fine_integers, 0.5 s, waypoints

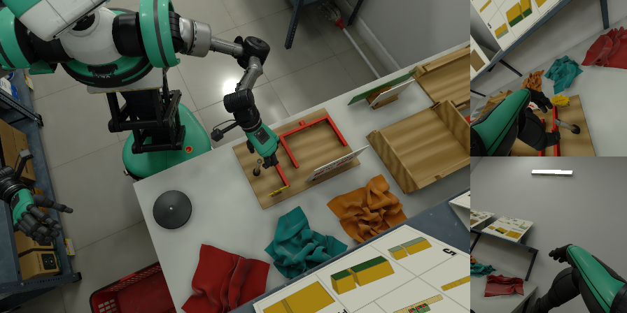R 562 -95 1044, 42 74 -52, 54 26 80, 96, tips 15 -12 123, 21 106 124, 4 106 125, -13 107 122, -28 104 102. L 416 465 991, 1 1 -100, -77 -64 -1, 45, tips 15 -17 124, 24 -77 125, 6 -77 125, -10 -40 66, -21 -39 60. Base. Camera 687 364 1791, -33 3 -94, 9 100 0
56164,-9515,104423,11232,24239,14911,9600,1500,-1201,12307,2106,10570,12422,399,10624,12529,-1251,10674,12161,-2811,10439,10221,41555,46540,99150,-28368,13215,-6,4504,1513,-1678,12437,2363,-7684,12522,584,-7681,12533,-1004,-4019,6624,-2141,-3892,5981,0,0,0

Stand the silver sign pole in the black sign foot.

56146,-9506,104379,11249,24243,14902,9600,1493,-1193,12310,2112,10562,12425,394,10616,12531,-1256,10666,12164,-2816,10434,10224,41773,46720,95950,-28366,13219,-8,3811,1513,-2276,12437,2363,-7186,12522,584,-7182,12533,-1021,-4067,6604,-2073,-3866,5938,-3,-26,0
